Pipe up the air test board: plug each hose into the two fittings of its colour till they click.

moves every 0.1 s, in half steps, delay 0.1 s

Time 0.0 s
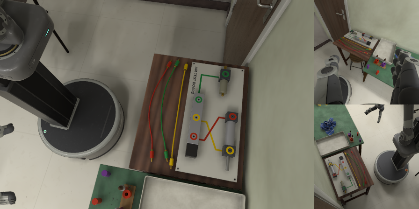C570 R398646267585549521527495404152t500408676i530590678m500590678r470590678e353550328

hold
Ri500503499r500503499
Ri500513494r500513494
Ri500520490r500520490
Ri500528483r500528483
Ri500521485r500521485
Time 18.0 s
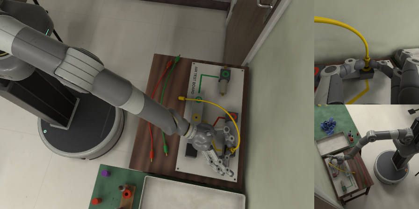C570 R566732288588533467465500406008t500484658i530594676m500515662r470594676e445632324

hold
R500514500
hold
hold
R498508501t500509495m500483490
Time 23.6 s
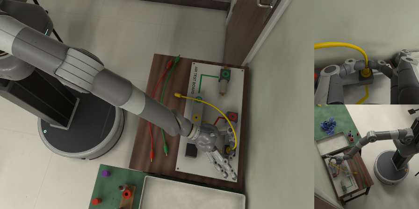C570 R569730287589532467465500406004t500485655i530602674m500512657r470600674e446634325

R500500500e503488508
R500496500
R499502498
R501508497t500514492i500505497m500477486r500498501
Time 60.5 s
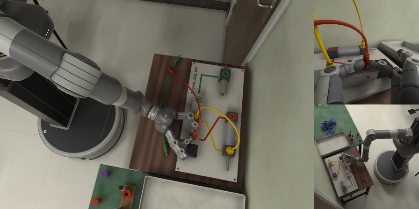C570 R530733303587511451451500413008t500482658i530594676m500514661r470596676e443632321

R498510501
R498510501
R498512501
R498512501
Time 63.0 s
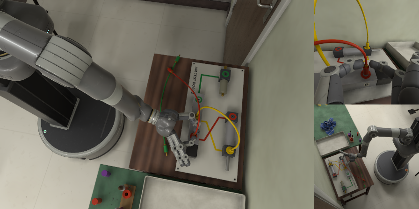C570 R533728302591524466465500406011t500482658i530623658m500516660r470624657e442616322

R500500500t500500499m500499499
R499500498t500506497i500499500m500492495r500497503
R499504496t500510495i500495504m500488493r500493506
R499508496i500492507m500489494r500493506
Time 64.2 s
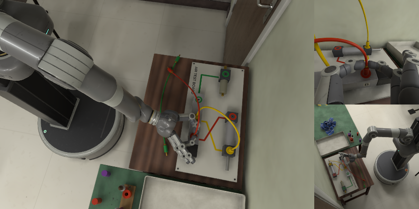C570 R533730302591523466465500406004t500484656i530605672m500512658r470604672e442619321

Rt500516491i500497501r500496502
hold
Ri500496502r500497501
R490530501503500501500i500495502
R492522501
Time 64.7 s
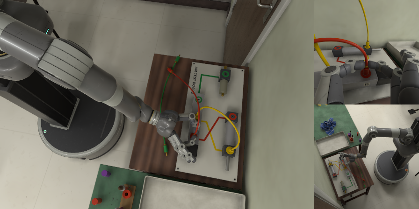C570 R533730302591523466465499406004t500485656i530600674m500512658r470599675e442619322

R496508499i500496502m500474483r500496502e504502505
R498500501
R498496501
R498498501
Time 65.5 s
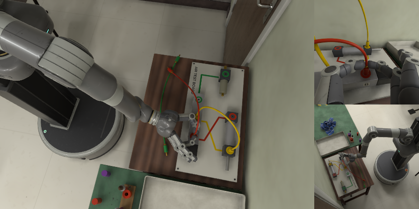C570 R533729302591524466465500406003t500485656i530595676m500511658r470597675e442618322

R498506501t500517491m500474483
R498502501t500511494i500507496m500482489r500505497
R496500501t500499499i500520488m500499497r500513493
R494498502t500490502i500520488m500511501r500524484
R481496506t500488503i500516489m500513501r500522485
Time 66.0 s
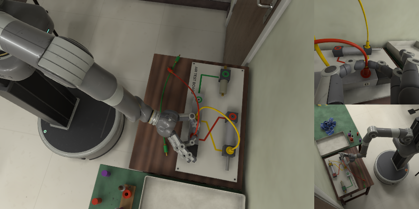C570 R533729302591524466465500406005t500484657i530603672m500512659r470602673e442618322

R466492512t500490501i500513490m500513501r500515489
R455484515t500495500m500506501
R451482519t500499499i500506495m500501500
R468488513r500501499
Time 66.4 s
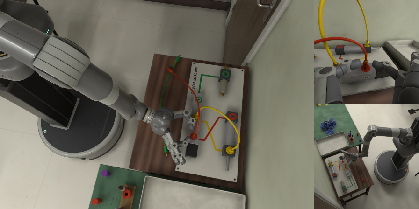C570 R526728304591525466465500406029t500473658i530623659m500525660r470624658e440615320

Rm500499500
hold
hold
R487500519
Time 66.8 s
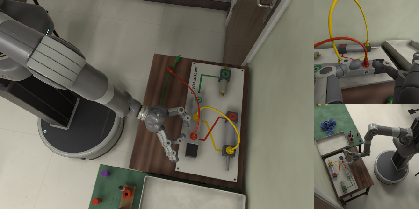C570 R522726306591524466465500406028t500473657i530625657m500524660r470623658e439613319

R477500537r500502498
R467500553e504500507
R461500564e508504510
R454500577501502502500
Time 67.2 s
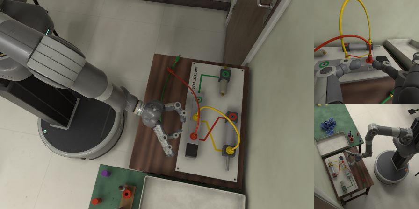C570 R518726313591525466465500406028t500473658i530625657m500524660r470623659e439613320

R450500583502504506500
R454498577505510513500
R465496565508518523500
R474496555511520526500
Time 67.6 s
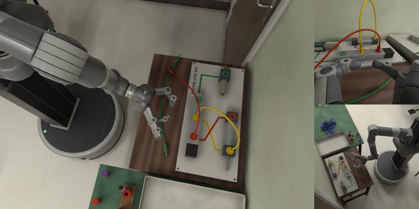C570 R507726330588530463461500408028t500473658i530625657m500524660r470623659e441612323

R481496549513522527500
R485498543513522527500
R491498543513522527500
R493498542515522526500
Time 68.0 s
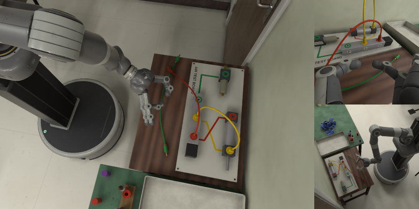C570 R502726340573550454447499415028t500473658i530625657m500524660r470623659e442602331

R495498542517522526500
R497498541517522526500
R501500540519522525500
R501500540520522523500
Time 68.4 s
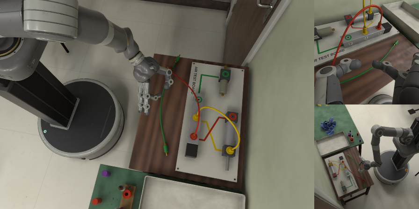C570 R500726349554568450434497425028t500473658i530625657m500524660r470623659e441594338

R500500538520522523500e498496501
R502502537520522521500e501504496
R501504535522522520500e502508495
R502502537522522520500e503514490
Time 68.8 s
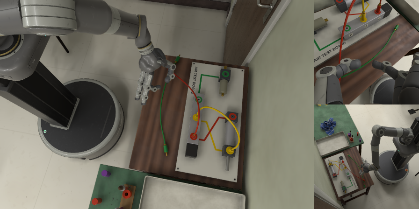C570 R500726358533582454423495437028t500473658i530625657m500524660r470623659e441593339

R502500537523522518500e502516489
R501504534523524518500e504518486
R501504534525524517500
R501504535524522515500
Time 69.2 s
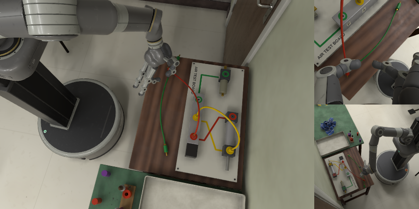C570 R499727367513593465413493450028t500473658i530625657m500524660r470623659e442596337

R501506535524522515500
R500506536525522512500
R499508534525522511500
R499510534524520509500
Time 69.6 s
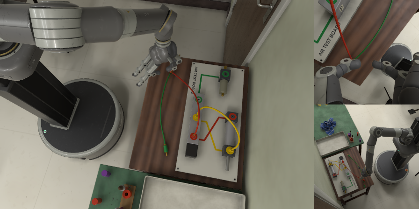C570 R499728375498598481407491465028t500473658i530625657m500524660r470623659e443601334

R497512535520518508500
R495516534515512506500
R493520530510508503500e506528494
R496512518e503516497
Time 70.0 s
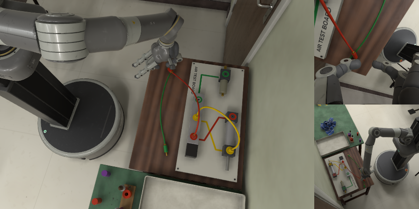C570 R498731383491599497403490476028t500473658i530625657m500524660r470623659e444607331

hold
hold
hold
R513510502500488500500r500502498
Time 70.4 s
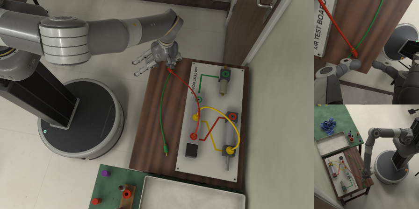C570 R498733386490599498403490477028t500473658i530625657m500524660r470623659e444609331

R527518504497478499500t500503499i500498502m500495498r500501499
R533520504497474497500t500502500i500501500m500498500r500502498
R531520504497476497500t500504498i500497502m500493497r500501499
R527526504497478499500t500501500i500500499m500500501r500503497
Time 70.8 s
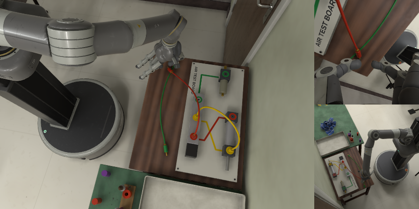C570 R503736386491600496407490465023t500475657i530624657m500522659r470622660e447613333

R520534504497482499500t500503499i500499501m500495499r500502498
R513536502497490499500t500499501i500505496m500503502r500505496
R506532500
R500526500t500499501r500503497
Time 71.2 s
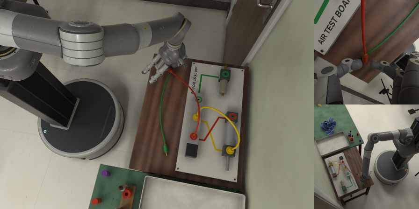C570 R507742387492599493412490453018t500477657i530621660m500519659r470622660e450620337

R499518498
hold
hold
hold
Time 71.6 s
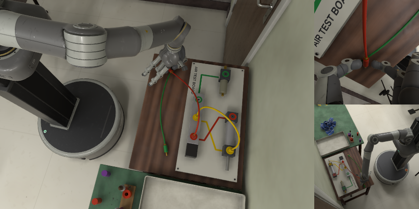C570 R508747387492599493412490453023t500476658i530623659m500522660r470624657e451623338

R501504502t500506500m500495500
R501508502
R499506503500498500500m500495500
Rt500504500m500495500
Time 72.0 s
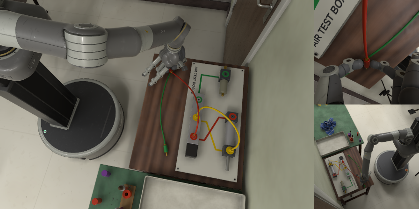C570 R508748387492599493412490453015t500480658i530623659m500518660r470624657e451624338

R500498500m500495500
Rt500498500m500499500
Rt500505496i500499500m500490494r500497503
Rt500512492i500496503m500480487r500493506
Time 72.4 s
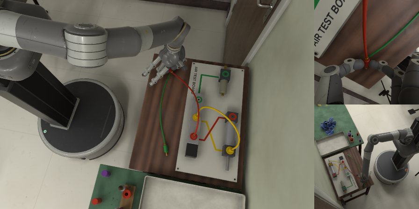C570 R508748387493599493413490452011t500481658i530623659m500515661r470624657e451624338

Rt500517489i500493506m500474482r500493506
Ri500494505r500492506
Rt500518489i500495504m500472481r500492506
Ri500495503r500492506
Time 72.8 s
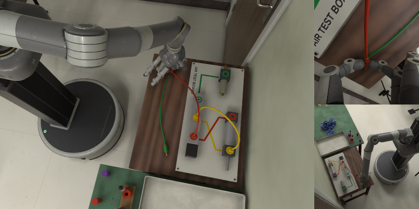C570 R508748387493599493413490452009t500482657i530614666m500514660r470616664e451624338

R500498500i500496503r500492505
R500490500i500497502r500492505
R500478500i500495503r500492505
R504464501497500499500i500498501r500492504e494480496
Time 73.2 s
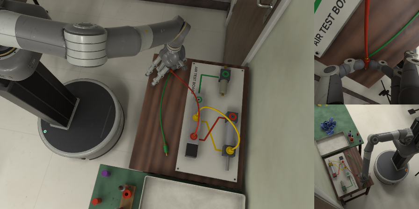C570 R508746387493599493413490452009t500482658i530609670m500514660r470606671e451623338

R509452501494498496500i500498501r500494503
R519438500489496493500i500497502r500496502
R528430503486494490500i500496502r500496502
R542428505481490487500
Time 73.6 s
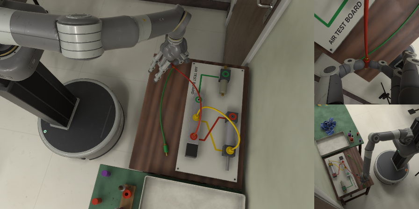C570 R511734387497599487413491451009t500482658i530605672m500514660r470599675e450616339

R554434503475488483500
R561446498472488480500i500497501r500498501
R564460495472490480500e510490554
R564474491472490480500i500496502
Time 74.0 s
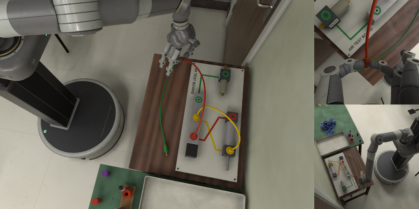C570 R523721387512595470417493445009t500482658i530600674m500514660r470596676e450607350

R567484486473488477500i500496502r500499500
R570488482473488477500
R571492480473488477500
R572496476475488475500
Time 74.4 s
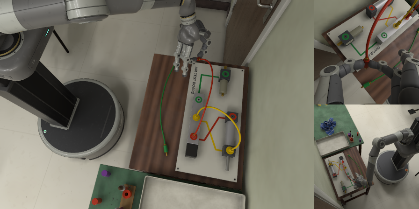C570 R539717383529584453421494440009t500482658i530596676m500514660r470594676e453608360

R571500472475488475500i500498500e509530527
R571500467475488475500e510538522
R573502465476488474500
R572502463476486474500
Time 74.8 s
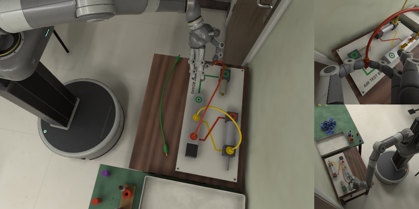C570 R555716377547567442425496434009t500482658i530594676m500514660r470594676e455615367

R569504462476486474500
R569504453478488472500
R564504445480488471500
R551504428481486475500
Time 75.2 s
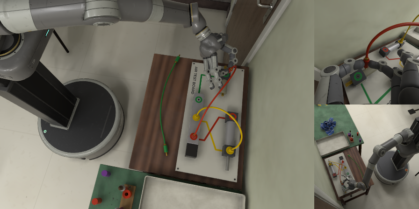C570 R571716367563546437430498428009t500482658i530594676m500514660r470595676e457625372

R534504413484486478500
R506506401488488483500e498500450
R484508398494490489500e493478435
R473506402499492496500e492470433
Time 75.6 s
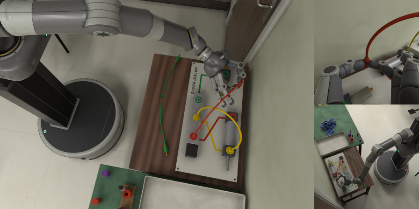C570 R577716349574529440437499422009t500482658i530594676m500514660r470594676e457629367

R471506408
R481508424500496500500
R489510438
R502510455
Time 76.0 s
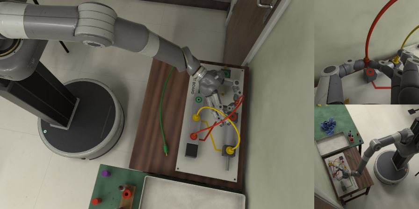C570 R572717330577528443440500420009t500482658i530594676m500514660r470595676e455624354

R509508470
R506506487
hold
hold
